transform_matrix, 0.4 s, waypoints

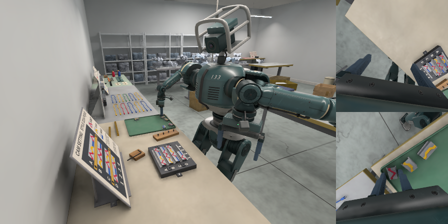R 117 -499 31, 0 0 -100, 52 85 0, 34. L 297 349 233, 0 0 -100, 39 -92 0, 110. Base. Camera 752 634 574, -49 -79 -38, -85 53 0
right matrix: -0.853 0.522 0.002 0.117 0.522 0.853 -0.001 -0.499 -0.002 0.000 -1.000 0.031; gripper: 0.034
left matrix: 0.919 0.394 0.004 0.297 0.394 -0.919 -0.001 0.349 0.004 0.002 -1.000 0.233; gripper: 0.110
base: 0.000 0.000 0.000

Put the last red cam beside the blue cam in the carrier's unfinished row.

right matrix: -0.853 0.522 0.003 0.117 0.522 0.853 -0.001 -0.499 -0.003 0.000 -1.000 0.024
left matrix: 0.919 0.394 0.005 0.297 0.394 -0.919 0.000 0.349 0.004 0.002 -1.000 0.232
